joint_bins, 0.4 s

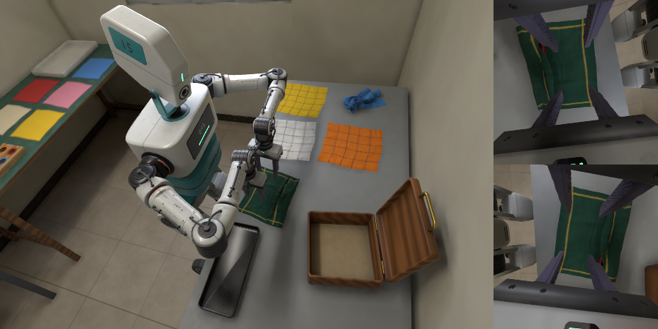R joints 92 29 -97 125 86 -80 14, 324 -56 57, 2 8 -100, 99 -14 1, 59. L joints 80 30 -84 120 83 -90 -8, 346 58 57, -1 -8 -100, -99 14 0, 64. Torso joints 313. Base. Camera 621 -632 1052, -29 56 -77, 94 29 -15

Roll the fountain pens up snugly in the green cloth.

126 129 122 146 122 123 146 94 125 135 122 147 121 124 139 104 128 128 128 128
